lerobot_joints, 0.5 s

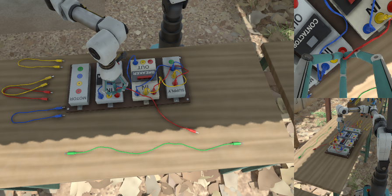R joints 98 87 -87 119 92 -95 31, 456 -484 91, 0 0 -100, 100 2 0, 1, tips 0 -6 198, 6 4 198, -6 4 198. Torso joints 279. Base. Camera 905 -487 876, -42 14 -90, 34 94 -2
{"j1.pos": 98.1, "j2.pos": 86.8, "j3.pos": -86.6, "j4.pos": 119.0, "j5.pos": 92.5, "j6.pos": -95.2, "j7.pos": 31.2, "grip.pos": 1, "thumb_x.pos": 0.0, "thumb_y.pos": -6.5, "thumb_z.pos": 198.1, "index_x.pos": 6.4, "index_y.pos": 3.6, "index_z.pos": 197.8, "middle_x.pos": -6.4, "middle_y.pos": 4.1, "middle_z.pos": 197.8, "t1.pos": 279.3, "forward.pos": 0.0, "left.pos": 0.0, "turn_left.pos": 0.0}

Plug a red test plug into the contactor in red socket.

{"j1.pos": 96.3, "j2.pos": 86.9, "j3.pos": -87.8, "j4.pos": 118.9, "j5.pos": 91.2, "j6.pos": -92.8, "j7.pos": 30.9, "grip.pos": 6, "thumb_x.pos": 0.0, "thumb_y.pos": 7.6, "thumb_z.pos": 192.8, "index_x.pos": -10.9, "index_y.pos": -6.6, "index_z.pos": 190.3, "middle_x.pos": 11.6, "middle_y.pos": -6.9, "middle_z.pos": 190.6, "t1.pos": 278.5, "forward.pos": -0.1, "left.pos": 0.0, "turn_left.pos": 0.0}
